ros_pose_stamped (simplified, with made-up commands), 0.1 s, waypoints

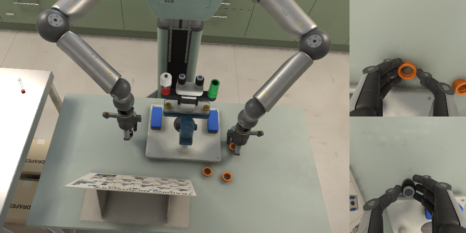R 478 -198 71, 0 0 -100, -100 1 0, 28, tips 0 -22 144, 23 19 146, 0 24 147, -23 19 146. L 492 266 22, 0 -1 -100, 100 -1 0, 36, tips 0 26 145, 23 -21 146, 0 -27 147, -23 -21 146. Base. Camera 1100 -31 1182, -54 2 -84, -4 100 5
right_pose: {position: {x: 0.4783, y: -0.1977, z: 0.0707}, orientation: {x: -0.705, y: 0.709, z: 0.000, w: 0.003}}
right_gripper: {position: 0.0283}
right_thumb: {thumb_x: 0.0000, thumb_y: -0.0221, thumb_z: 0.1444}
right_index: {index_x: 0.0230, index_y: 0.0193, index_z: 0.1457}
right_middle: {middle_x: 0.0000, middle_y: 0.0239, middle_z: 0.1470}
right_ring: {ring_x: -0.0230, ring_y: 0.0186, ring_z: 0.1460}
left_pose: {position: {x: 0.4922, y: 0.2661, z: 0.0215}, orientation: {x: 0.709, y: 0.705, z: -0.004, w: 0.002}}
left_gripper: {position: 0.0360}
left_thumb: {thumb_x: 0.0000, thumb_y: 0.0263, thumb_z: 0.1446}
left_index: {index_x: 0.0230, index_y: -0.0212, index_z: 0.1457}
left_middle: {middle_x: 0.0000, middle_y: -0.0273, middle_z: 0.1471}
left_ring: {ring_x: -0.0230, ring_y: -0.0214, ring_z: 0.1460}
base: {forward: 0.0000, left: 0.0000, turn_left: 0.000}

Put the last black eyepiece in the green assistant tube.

right_pose: {position: {x: 0.4891, y: -0.1761, z: 0.1426}, orientation: {x: -0.705, y: 0.709, z: -0.003, w: 0.001}}
right_gripper: {position: 0.0131}
right_thumb: {thumb_x: 0.0000, thumb_y: -0.0184, thumb_z: 0.1433}
right_index: {index_x: 0.0230, index_y: 0.0188, index_z: 0.1457}
right_middle: {middle_x: 0.0000, middle_y: 0.0179, middle_z: 0.1459}
right_ring: {ring_x: -0.0230, ring_y: 0.0181, ring_z: 0.1460}
left_pose: {position: {x: 0.4918, y: 0.2671, z: 0.0214}, orientation: {x: 0.709, y: 0.705, z: 0.001, w: -0.004}}
left_gripper: {position: 0.0216}
left_thumb: {thumb_x: 0.0000, thumb_y: 0.0214, thumb_z: 0.1432}
left_index: {index_x: 0.0230, index_y: -0.0209, index_z: 0.1456}
left_middle: {middle_x: 0.0000, middle_y: -0.0215, middle_z: 0.1453}
left_ring: {ring_x: -0.0230, ring_y: -0.0219, ring_z: 0.1455}
base: {forward: 0.0003, left: 0.0001, turn_left: 0.000}
